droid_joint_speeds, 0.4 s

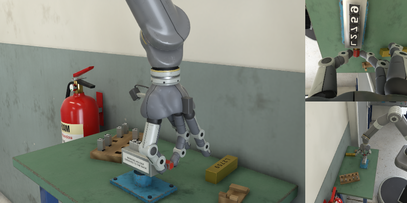R joints -31 31 -15 120 9 33 -29, 513 146 88, 5 2 -100, 92 40 5, 18, tips 0 -21 175, 30 100 174, 0 20 178, -30 100 175. Torso joints 863. Camera 243 -449 377, 36 90 -23, 93 -37 0

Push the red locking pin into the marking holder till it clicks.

[-0.05, -0.29, -0.13, -0.04, -0.33, 0.38, 0.04, 0.79, 0.000, -0.016, 0.001, 0.000, 0.048, -0.032, 0.000, 0.015, 0.001, 0.000, 0.037, -0.028, 0.000]
